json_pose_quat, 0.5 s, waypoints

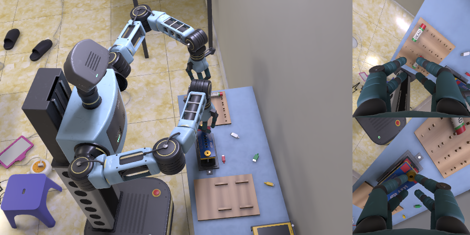R 433 110 109, 7 -4 -100, 47 88 0, 12, tips 18 -14 131, 19 14 131, -19 15 131, -19 -14 131. L 386 324 151, 0 -1 -100, 70 -71 1, 17, tips 19 17 131, 19 -17 131, -19 -17 130, -19 17 131. Base. Camera 531 -813 1411, -14 59 -80, 99 11 -9
{"right": {"position": [0.433, 0.110, 0.109], "rotation": [0.039, 0.243, 0.969, -0.009], "gripper": 0.012, "thumb": [0.018, -0.014, 0.131], "index": [0.019, 0.014, 0.131], "middle": [-0.019, 0.015, 0.131], "ring": [-0.019, -0.014, 0.131]}, "left": {"position": [0.386, 0.324, 0.151], "rotation": [0.004, 0.926, 0.378, -0.001], "gripper": 0.017, "thumb": [0.019, 0.017, 0.131], "index": [0.019, -0.017, 0.131], "middle": [-0.019, -0.017, 0.130], "ring": [-0.019, 0.017, 0.131]}, "base": [0.000, 0.000, 0.000]}

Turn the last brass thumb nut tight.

{"right": {"position": [0.433, 0.110, 0.108], "rotation": [0.040, 0.230, 0.972, -0.009], "gripper": 0.005, "thumb": [0.019, -0.011, 0.131], "index": [0.019, 0.010, 0.131], "middle": [-0.019, 0.010, 0.131], "ring": [-0.019, -0.009, 0.131]}, "left": {"rotation": [0.007, 0.926, 0.378, -0.003], "middle": [-0.019, -0.016, 0.130], "ring": [-0.019, 0.016, 0.130]}}
